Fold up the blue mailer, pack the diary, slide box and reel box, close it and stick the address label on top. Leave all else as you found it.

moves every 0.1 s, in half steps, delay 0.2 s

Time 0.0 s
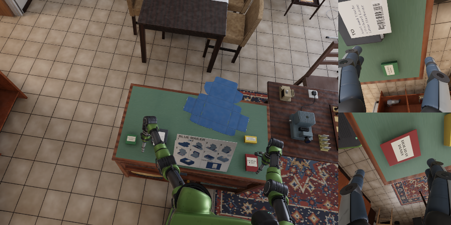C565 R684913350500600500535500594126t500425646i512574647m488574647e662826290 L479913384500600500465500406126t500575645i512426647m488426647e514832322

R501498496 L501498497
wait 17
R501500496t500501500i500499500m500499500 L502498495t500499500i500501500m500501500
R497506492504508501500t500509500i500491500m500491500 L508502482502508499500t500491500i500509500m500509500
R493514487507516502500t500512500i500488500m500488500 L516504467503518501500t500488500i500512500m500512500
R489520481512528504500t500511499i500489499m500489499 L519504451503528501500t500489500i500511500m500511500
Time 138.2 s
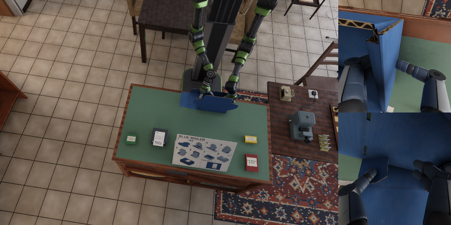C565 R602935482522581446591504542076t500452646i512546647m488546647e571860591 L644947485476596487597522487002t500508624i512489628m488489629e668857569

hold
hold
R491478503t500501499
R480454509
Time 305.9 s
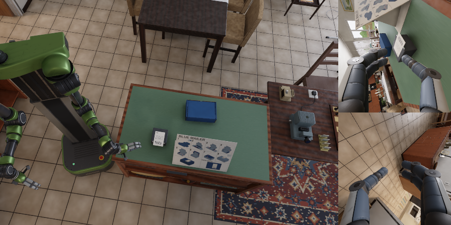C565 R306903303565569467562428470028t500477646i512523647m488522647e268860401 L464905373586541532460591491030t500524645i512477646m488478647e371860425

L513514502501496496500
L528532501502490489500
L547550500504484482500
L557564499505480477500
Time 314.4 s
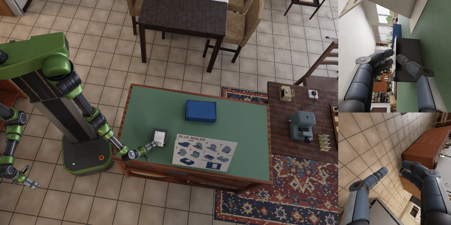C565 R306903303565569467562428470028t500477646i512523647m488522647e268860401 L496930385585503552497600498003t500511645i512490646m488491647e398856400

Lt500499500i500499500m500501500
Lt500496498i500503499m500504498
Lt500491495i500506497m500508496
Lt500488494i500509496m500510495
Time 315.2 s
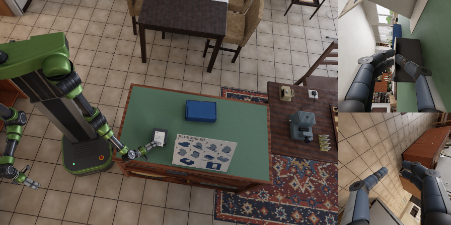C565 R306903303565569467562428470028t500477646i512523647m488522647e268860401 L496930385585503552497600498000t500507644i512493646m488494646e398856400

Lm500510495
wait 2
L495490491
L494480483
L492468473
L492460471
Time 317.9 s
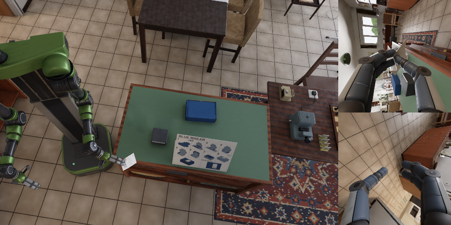C565 R306903303565569467562428470028t500477646i512523647m488522647e268860401 L439895339592521466479598505000t500506644i512495646m488495646e371858440

L406492461493548509500
L408494463493548509500
L408498463492546507500
L411502464492546507500
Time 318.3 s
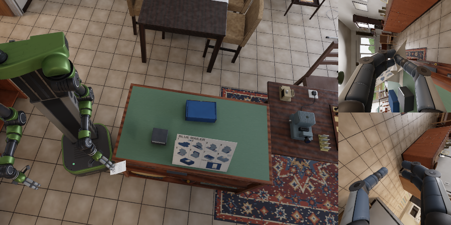C565 R306903303565569467562428470028t500477646i512523647m488522647e268860401 L422893332578525442475597508000t500506644i512495646m488495646e373855447

L411504466492548507500
L414506467494548506500
L416508468494548506500
L419508469493548505500
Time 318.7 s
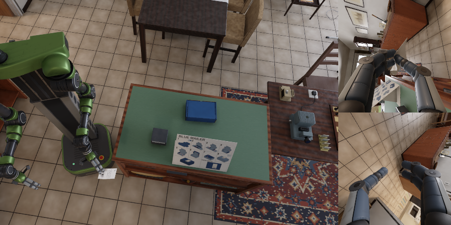C565 R306903303565569467562428470028t500477646i512523647m488522647e268860401 L404894324555525420474596512000t500506644i512495646m488495646e376854452

L422510471493548505500
L425510474493548505500
L427512475493548505500
L430512476492548503500
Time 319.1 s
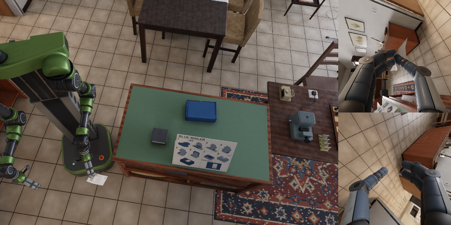C565 R306903303565569467562428470028t500477646i512523647m488522647e268860401 L391895319533523409475596515000t500506644i512495646m488495646e376853453

L434512477492548503500
L438512480494548502500
L443510482494546502500
L445508483496546499500
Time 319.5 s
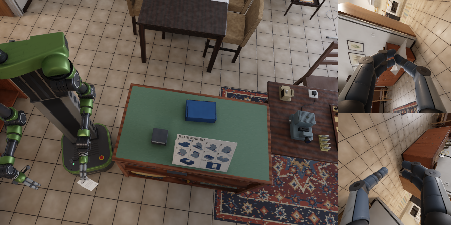C565 R306903303565569467562428470028t500477646i512523647m488522647e268860401 L379897315506520402478596518000t500506644i512495646m488495646e375854452

L450506486496544499500
L455504488495542498500
L463502492495538498500
L468502494496534499500
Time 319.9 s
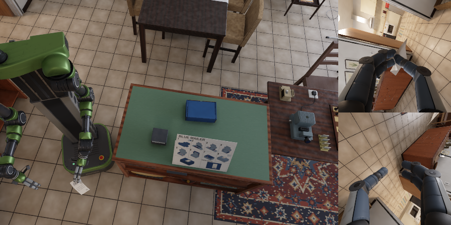C565 R306903303565569467562428470028t500477646i512523647m488522647e268860401 L368899312478517404484596521000t500506644i512495646m488496646e373856446

L475500494497532499500
L477500495497530499500
L482496496497526499500
L485496499497524499500
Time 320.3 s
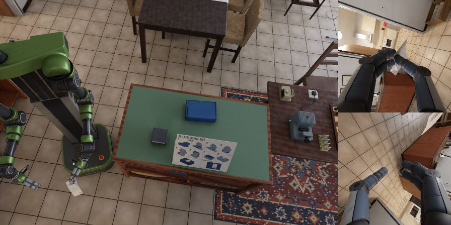C565 R306903303565569467562428470028t500477646i512523647m488522647e268860401 L363899311461515409488597521000t500506644i512495646m488496646e373857442

L491496499497516499500
hold
hold
hold
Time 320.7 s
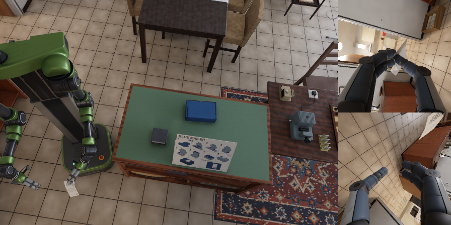C565 R306903303565569467562428470028t500477646i512523647m488522647e268860401 L361898310450514414491597521000t500506644i512495646m488496646e373858437

L500496500500504500500
L500494500499508498500
L499494498
hold
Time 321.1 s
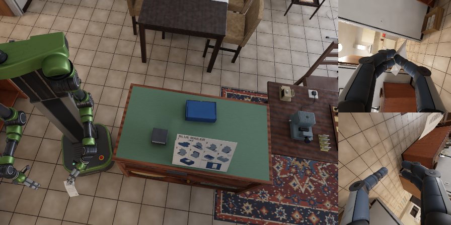C565 R306903303565569467562428470028t500477646i512523647m488522647e268860401 L361898310449514415492597521000t500506644i512495646m488496646e373858437

hold
L499498503
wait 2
B498501500
B493503500
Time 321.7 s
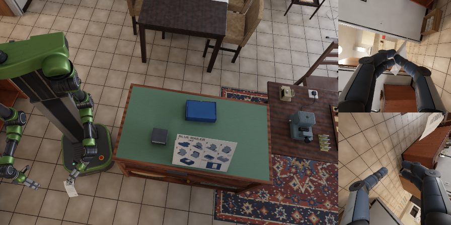C565 R306903303565569467562428470028t500477646i512523647m488522647e268860401 L360898310447515417493597521000t500506644i512495646m488496646e373859436

B484506499
B475510499
B467513499
B460516498
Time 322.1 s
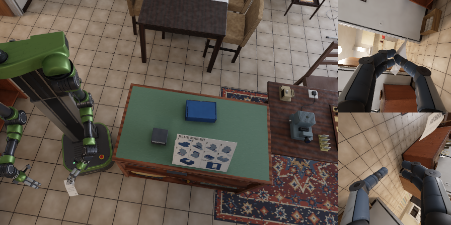C565 R306904305565569468562428470028t500477646i512523647m488522647e269860404 L361898312447515417493597522000t500506644i512495646m488496646e373858439

B454518498
B448520498
B444522498
B440524497
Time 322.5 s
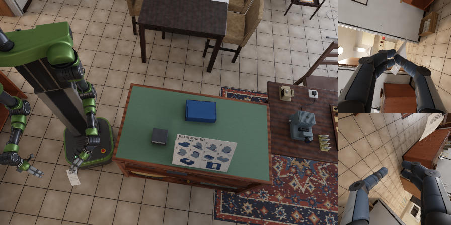C565 R308903327564569467562428470028t500477646i512523647m488522647e271860429 L362898334446515417493597521000t500506644i512495646m488496646e376858463

B437525497
B435526497
B434526497
B435526497
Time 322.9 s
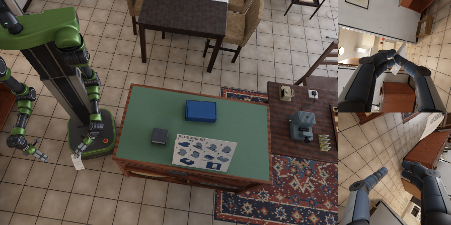C565 R310904351564569467562428469028t500477646i512523647m488522647e274860450 L365898357446515417493597522000t500506644i512495646m488496646e379858484

B437525498
B440524498
B444522497
B449520497
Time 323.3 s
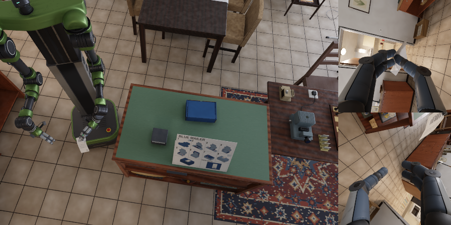C565 R313903382564569466562428469028t500477646i512523647m488522647e278860480 L368898387445514418494597521000t500506644i512495646m488496646e383859513

B454518498
B461515499
B468512499
B476510499
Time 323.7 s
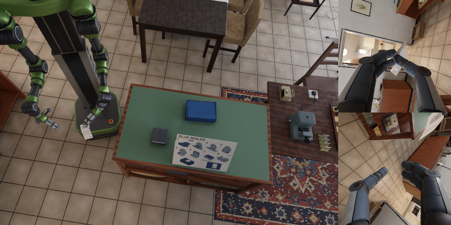C565 R316903406564569465561428468028t500477646i512523647m488522647e281860505 L371898411445514418494597521000t500506644i512495646m488496646e387859536

B484507499
hold
B496503500
B491508500
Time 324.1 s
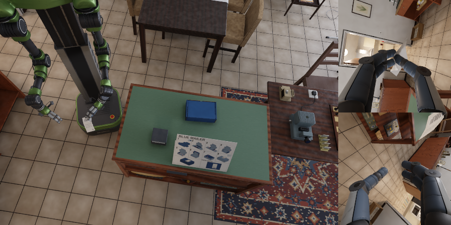C565 R317903418563569465561428468028t500477646i512523647m488522647e283860517 L372897424444514418494598521000t500506644i512495646m488496646e389859548

B482516499
B475524499
B467531499
B461536499
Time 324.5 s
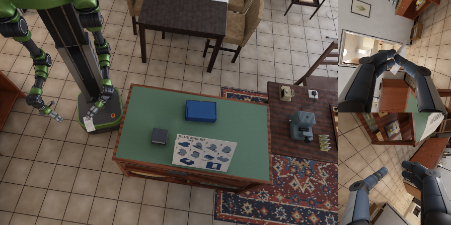C565 R319904420564569466561428467028t500477646i512523647m488522647e286860521 L374899425444515418494597522000t500506644i512495646m488496646e391859553

B457540498
Lt500492496i500508496m500509496 B454543498
B452545498
B451546498
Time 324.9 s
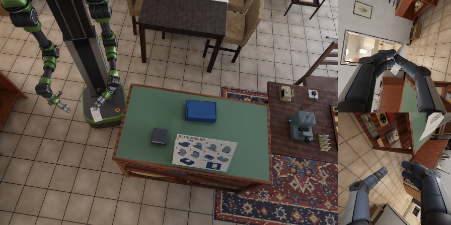C565 R332903445563569465561428468028t500477646i512523647m488522647e300860547 L387898449444514419494597521000t500506644i512495646m488496646e406858578

B451546498
B453544498
B456541499
B461536499
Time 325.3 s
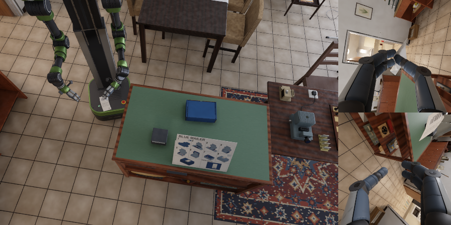C565 R344904466563569465561428467028t500477646i512523647m488522647e311860566 L399898470443515419494597522000t500506644i512495646m488495646e417858596

B467531499
B474525499
B480518499
B488511499
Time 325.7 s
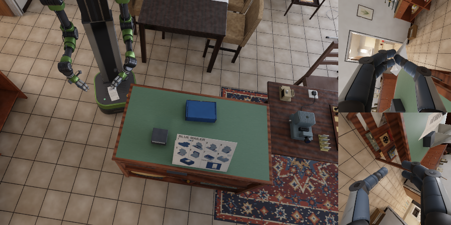C565 R357903489563569464561428467028t500477646i512523647m488522647e325860589 L412898493443514419494598521000t500506644i512495646m488496646e431859619

B496505500
B501507500
B502515500
B502526500
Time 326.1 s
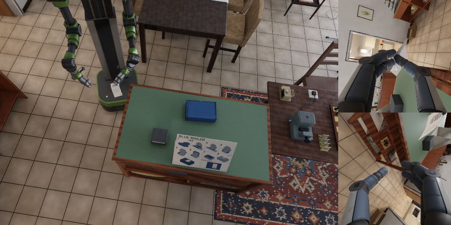C565 R360903494563569464561428467028t500477646i512523647m488522647e328860593 L415897498443514419494598521000t500506644i512495646m488496646e434859623

B503536501
B504545501
B505553501
B505558500
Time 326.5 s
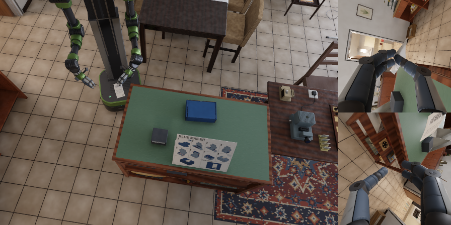C565 R369904493563569465560427467028t500477646i512523647m488522647e337860594 L424898498443515419495597522000t500506644i512495646m488496646e443859624

B505562500
B506564501
B506565501
B506565501
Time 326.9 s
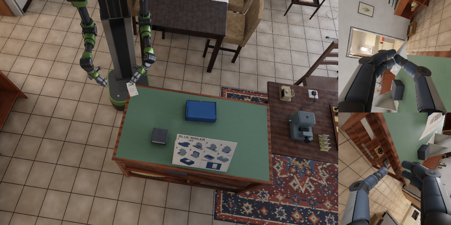C565 R398904497563569465561428467028t500477646i512523647m488522647e369860597 L453898502443515419494597522000t500506644i512495646m488496646e475859628

B505563501
B505559501
B505553501
B505547501
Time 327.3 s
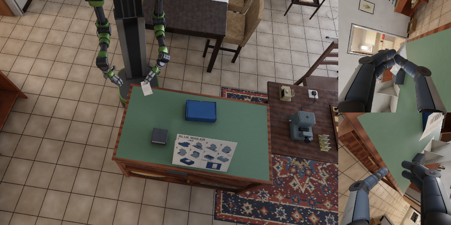C565 R423903500563569465561428467028t500477646i512523647m488522647e390860600 L478898505443515419494597522000t500506644i512495646m488496646e496859630

L494498500500500500500 B504539500
B502530500
B501519500
B501509500
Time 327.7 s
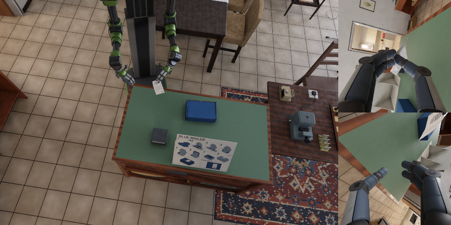C565 R446903503563569465561428467028t500477646i512523647m488522647e413860603 L501898508443514419494597522000t500506644i512495646m488496646e519859633

B502505500
L494500500 B505510500
B510518499
B515528499
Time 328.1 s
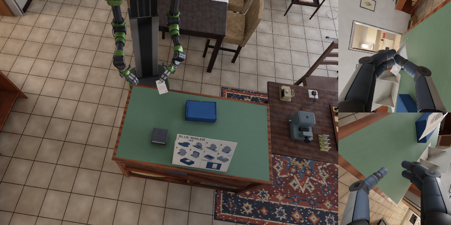C565 R449903504563569465561428468028t500477646i512523647m488522647e416860603 L504898508443514419494597522000t500506644i512495646m488496646e522858634

B519536499
B523544499
B526549498
B529554498
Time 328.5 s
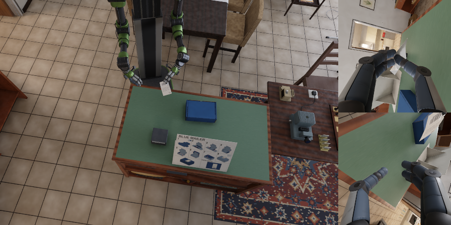C565 R460903500563569465561427467028t500477646i512523647m488522647e428860600 L515898505443514419494597522000t500506644i512495646m488496646e534859630

B530557498
B532560498
B532561498
B532560498
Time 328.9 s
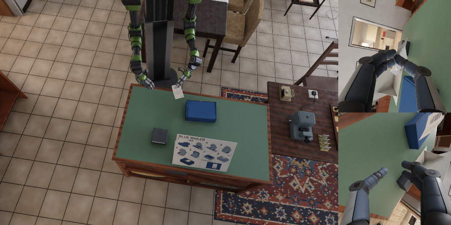C565 R485903493563569464561428467028t500477646i512523647m488522647e453860593 L540898498443514419494597522000t500506644i512495646m488496646e559859623

B531558498
B529555498
B527551499
B524545499
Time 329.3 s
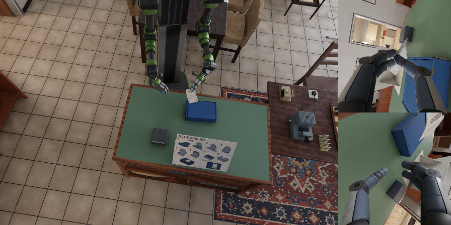C565 R516903484563569464561428467028t500477646i512523647m488522647e487860583 L571898488442514420494597522000t500506644i512495646m488496646e593859612

B520538499
B516530499
B512522499
B507513499
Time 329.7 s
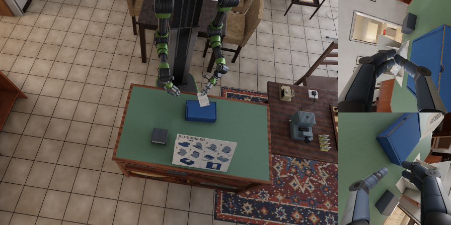C565 R536903478562569464561428466028t500477646i512523647m488522647e506860578 L591898482442514420494597522000t500506644i512495646m488496646e612858607

hold
hold
Rt500503500i500497500m500498500 L487504492501506502500 B500500500
Rt500511500i500489500m500490500 L484510480503514508500
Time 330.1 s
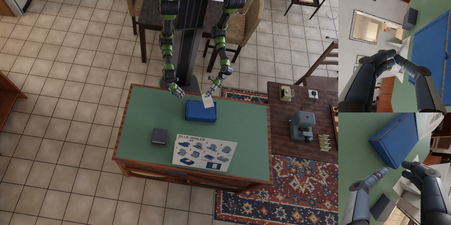C565 R541903477562569464560428466028t500477646i512523647m488522647e509860577 L596898480442514420494597522000t500506644i512495646m488496646e616858606

Rt500503499i500497499m500498499 L482518468504520511500
Rt500507497i500494498m500494498 L480522462507524513500
Rt500505500i500494500m500495500 L476524462507526513500
Rt500503501i500496501m500497501 L471522461506528511500
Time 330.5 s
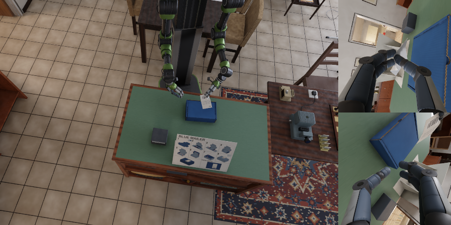C565 R540903477563569464560428466016t500483646i512516647m488517647e509860577 L593899478436513424492597523000t500506644i512495646m488496646e616859600

Rt500502501i500496500m500497501 L468520465504526511500
Rt500502499m500498499 L471522468504524511500
Rt500507497i500494498m500495498 L479528476505520509500
R502500499t500502500i500499500m500499500 L488534483504514505500
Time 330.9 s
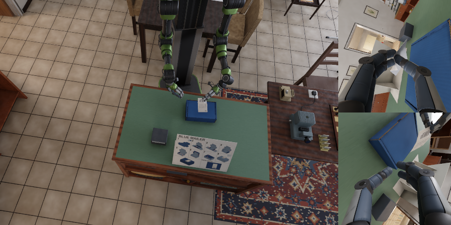C565 R540903477562569464560428466008t500487645i512511647m488513647e509860577 L588904470423510437489595528000t500506644i512495646m488496646e619860582

R512506485501500502500t500503499i500497499m500497499 L496534495504508499500
R525512468503498503500t500506498i500495498m500495498 L501530504504504494500
R551516452508496506500t500497501i500502501m500500501 L503526509507504491500
R575518443511496507500 L504522511509504488500
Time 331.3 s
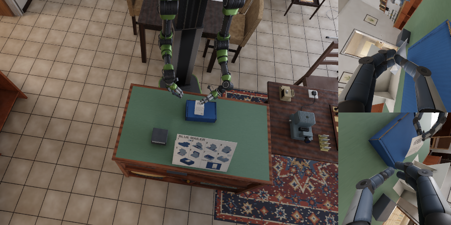C565 R541904475562569464561428466000t500492644i512508646m488510645e509860574 L585910468418509443489594531000t500506644i512495646m488496646e620859574

R594516437512494509500 L504520511509506488500
R603514431509494507500t500498501 L504520511509506488500
R602516428505494502500 L504518511509504488500
R598520429500494500500 L505518513509504488500
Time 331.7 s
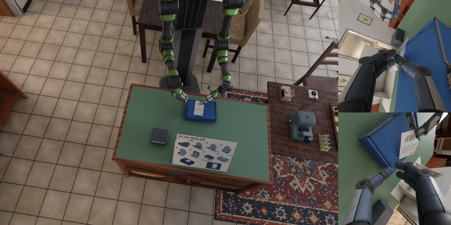C565 R552907467561573469564432464004t500489645i512510647m488510647e511860562 L586914469418516446495593536000t500506644i512495646m488496646e621859574

R592528442494494494500 L505518513507504489500
R583534460488494491500 L504516511507504491500
R564536483486494490500 L501510508
R545532501488496491500 L499504504503502497500
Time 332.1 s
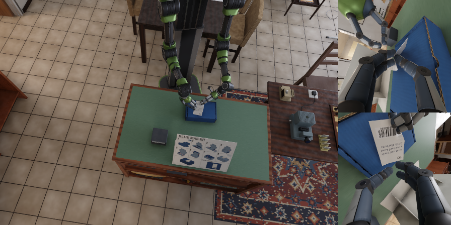C565 R569911454561574472566433465005t500488645i512510647m488510647e518858546 L587917471418524449502592540000t500506644i512495646m488496646e621859574

R524520508492498494500
hold
R501502504
hold
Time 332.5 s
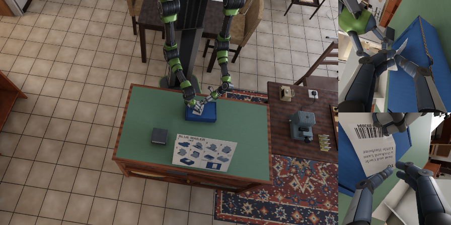C565 R579917452565569469563428472005t500488645i512510647m488510647e520857544 L587919472418527450505590542000t500506644i512495646m488496646e621859573

hold
L498498505500494500500
L494498506500486500500
L491500510500480500500
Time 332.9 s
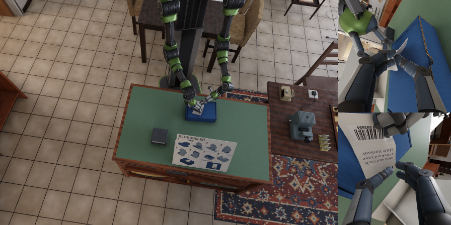C565 R579917452566569469563427472005t500488645i512510647m488510647e520857544 L587919472418528450505590542000t500506644i512495646m488496646e620859573

L488498508499478498500t500493497i500508496m500510495
L491498510500478500500
L490498508500476500500
L490500508498476501500
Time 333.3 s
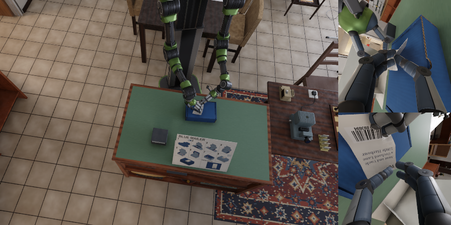C565 R579917452566569469563427472005t500488645i512510647m488510647e520857544 L586919472423528443501590543000t500506644i512495645m488496646e620860578

L490500508498476501500
L491498510498478501500
L491498510500478500500
L490498508500478500500
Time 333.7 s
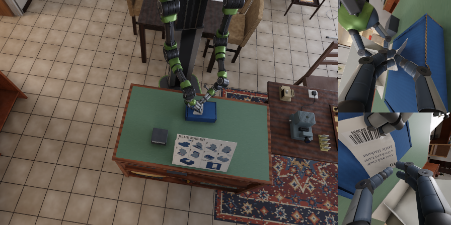C565 R579917452566569469563427472005t500488645i512510647m488510647e520857544 L584919473431528433495590542000t500506644i512495645m488496646e619860585

L492498507500480500500
hold
hold
hold
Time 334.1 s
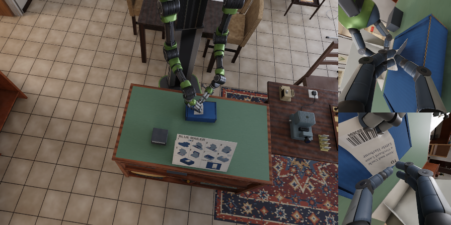C565 R579917452566569469563427472005t500488645i512510647m488510647e520857544 L583919474441528424490590541000t500506644i512495645m488496646e618860591

hold
R508514504 L498500501
R515530505 L500502500
R515540507 L499502498
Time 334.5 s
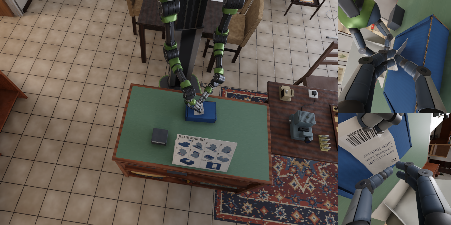C565 R579917452566569469563427472005t500488645i512510647m488510647e520857544 L583919474443528423489590541000t500506644i512495645m488496646e619860592

R511540507 L501504497
R506534504 L501504496
R501530502
R499520503
